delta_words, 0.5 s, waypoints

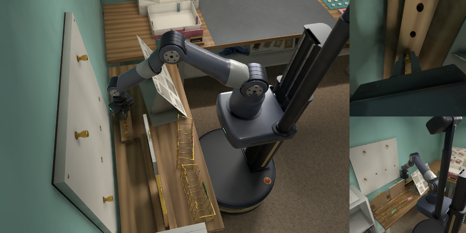R -260 1082 774, 0 100 0, 75 0 67, 16. Base. Camera 1136, 0 81 58, 100 0 0

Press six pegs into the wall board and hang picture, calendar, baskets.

R right 26 up 112 near 15 tipnear 3 cw 4 tipleft 14 close 16 B500500500
